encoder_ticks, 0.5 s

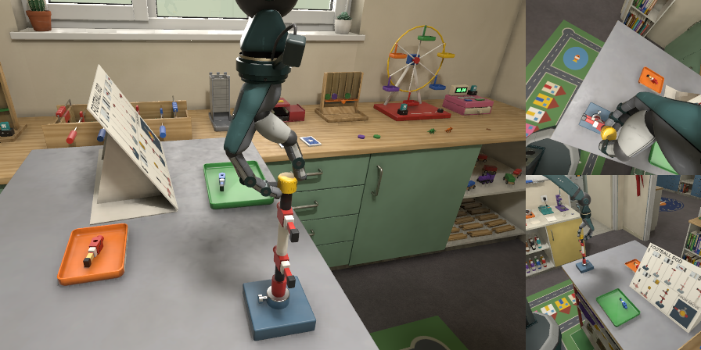R joints -72 57 78 46 6, 213 529 1052, -25 -55 -80, 33 72 -60, 23, tips 15 26 124, 24 63 125, 6 64 125. Torso joints 866. Base. Camera -160 721 1282, 81 -35 -47, -37 -93 4
1230,2691,2935,2568,2121,23,15,26,124,24,63,125,6,64,125,866,0,0,2048

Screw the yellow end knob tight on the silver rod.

1254,2633,3057,2503,2830,8,17,49,117,23,54,122,6,51,120,866,0,0,2048
